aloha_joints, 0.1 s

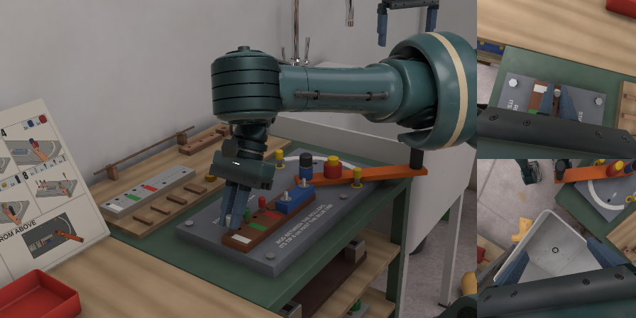R joints 116 8 -95 71 114 -97 63, 481 1 264, 0 0 -100, 0 100 0, 110. L joints 49 112 -73 132 73 -89 -26, 180 513 46, -28 36 -89, 79 61 0, 12. Torso joints 363. Base. Camera -681 700 581, 88 -21 -42, -26 -97 -5
[0.862, 1.947, -1.276, 2.296, 1.278, -1.552, -0.456, 0.11, 2.019, 0.147, -1.655, 1.237, 1.997, -1.699, 1.100, 1.00, 0.363, 0.000, 0.000, 0.000]

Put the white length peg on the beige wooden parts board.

[0.874, 1.965, -1.246, 2.304, 1.306, -1.578, -0.474, 0.00, 2.019, 0.147, -1.655, 1.237, 1.997, -1.699, 1.100, 1.00, 0.363, 0.000, 0.000, 0.000]
